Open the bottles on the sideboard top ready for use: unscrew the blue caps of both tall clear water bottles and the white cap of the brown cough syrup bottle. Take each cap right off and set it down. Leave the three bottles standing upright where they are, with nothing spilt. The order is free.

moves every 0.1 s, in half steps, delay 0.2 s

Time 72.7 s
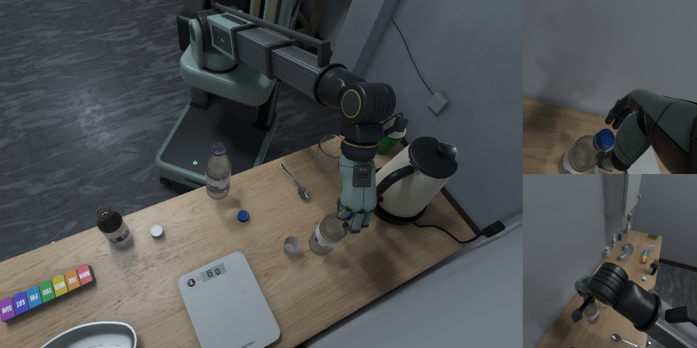C559 R564654322500600500507500400047t515516624i523578625m506578625r490540567e548614369

hold
Rt500503501i500497501m500496500
Rt500505501i500496501m500495500
Rt500505500i500495500m500495500
Rt500505500i500494500m500495500
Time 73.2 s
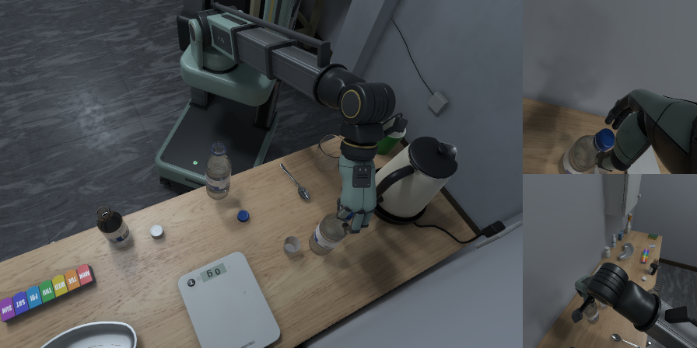C559 R564654322500600500507500400045t515517624i523577626m506576625r490540566e548614369

Rt500505500i500494500m500495500
Ri500495500m500495500
Rt500505500i500494500m500495500
Rt500501500i500494500m500495500
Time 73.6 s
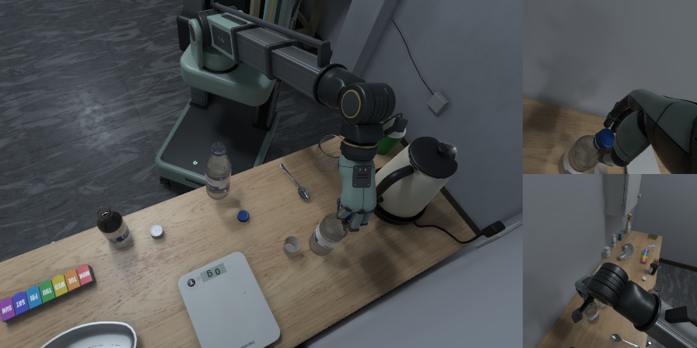C559 R564654322500600500507500400032t515523625i523570626m506570625r490540566e548614369

Ri500494500m500495500
Ri500499499m500494499
Rm500494499
Rt500508498i500495499m500498499
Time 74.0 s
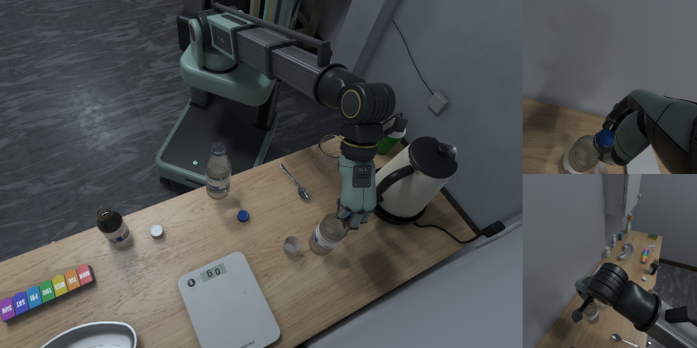C559 R564654322500600500507500400027t515523625i524565626m506565626r490540566e548614369

Rt501515496i499492498m500497498r500500498
Rt501517496i499491498m500496498r500500497
Rt501515497m500494498
Rt501514497r500500497
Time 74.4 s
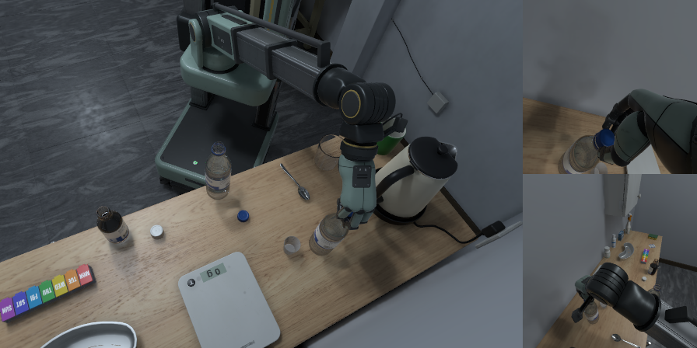C559 R564654322500600500507500400025t515524625i524565626m506564625r490540565e548614369

Rr500500497
Rt502514497
Rr500500497
hold
